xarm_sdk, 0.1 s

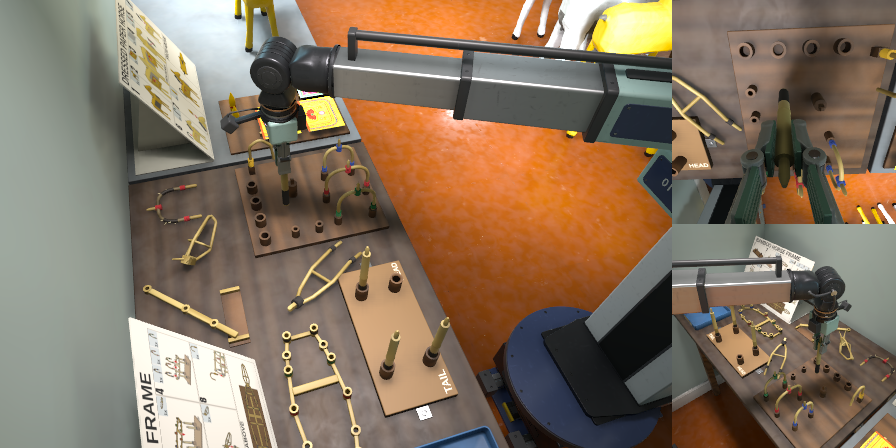R 764 -395 171, 0 -1 -100, 0 -100 1, 14. Base. Camera 884 317 884, -20 -59 -79, -96 29 3
arm.set_servo_cartesian([764.2, -394.6, 170.9, 179.6, -0.3, -0.1])
arm.set_gripper_position(121)
base.move(0.0, 0.0, 0.0)

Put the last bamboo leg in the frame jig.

arm.set_servo_cartesian([722.4, -332.0, 174.9, 179.8, -0.1, 0.0])
arm.set_gripper_position(0)
